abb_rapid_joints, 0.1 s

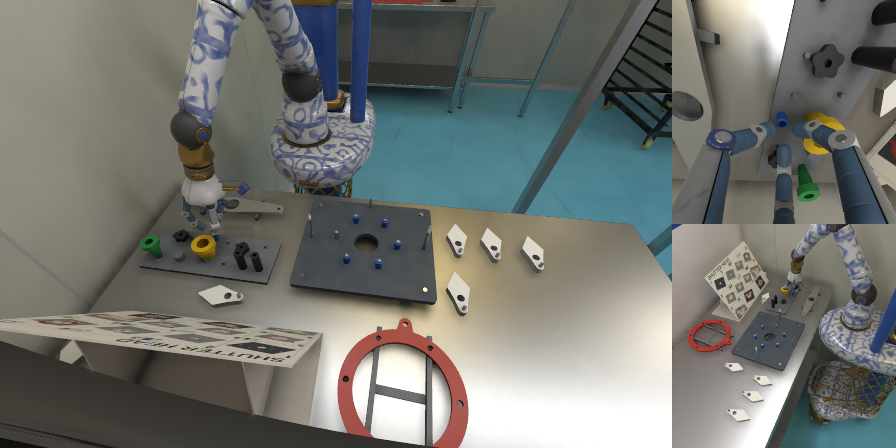R joints 5 26 -16 119 7 27 -9, 466 -153 61, 13 -11 -99, 95 -27 16, 23, tips 0 -20 146, 17 10 147, -17 10 146. Torso joints 558. Base. Camera 924 245 620, -67 -12 -73, -16 99 -1
MoveAbsJ [4.9,25.6,-16.1,119.3,7.1,27.0,-8.8], vmax, fine, tool0;
g_MoveTo 23.4;
Set_thumb [0.0,-19.8,146.2];
Set_index [17.1,9.7,146.7];
Set_middle [-16.9,9.9,146.3];
Set_torso [558.1];
Set_base [0.0,0.0,0.0];

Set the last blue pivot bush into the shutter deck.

MoveAbsJ [3.9,25.5,-16.6,120.8,6.4,24.2,-8.3], vmax, fine, tool0;
g_MoveTo 23.1;
Set_thumb [0.0,-19.9,146.2];
Set_index [16.6,9.6,146.8];
Set_middle [-16.3,10.0,146.2];
Set_base [0.0,0.1,0.0];
